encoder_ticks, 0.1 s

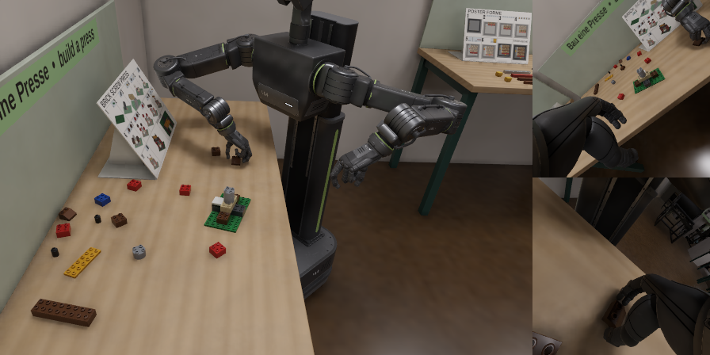R joints 71 38 -99 130 87 -64 -49, 259 -48 20, 10 -10 -99, -73 67 -14, 44, tips 13 11 104, 20 68 105, 5 67 105, -9 33 55, -18 33 50. L joints 100 119 -88 122 112 -70 -33, 309 438 202, 0 -1 -100, -82 58 0, 40, tips 13 -13 104, 20 -66 105, 5 -65 105, -8 -34 55, -17 -32 50. Torso joints 618. Base. Camera 1035 836 737, -60 -57 -56, -72 69 8
2858,2484,922,3527,3039,1321,1486,44,13,11,104,20,68,105,5,67,105,-9,33,55,-18,33,50,3184,3399,1051,3439,3319,1249,1674,40,13,-13,104,20,-66,105,5,-65,105,-8,-34,55,-17,-32,50,618,0,0,2048

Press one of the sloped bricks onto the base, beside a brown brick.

2858,2483,922,3527,3037,1321,1487,41,13,13,104,20,65,105,5,65,105,-9,33,55,-18,32,50,3184,3399,1051,3439,3319,1249,1674,40,13,-13,104,20,-66,105,5,-65,105,-8,-34,55,-17,-32,50,618,0,0,2048
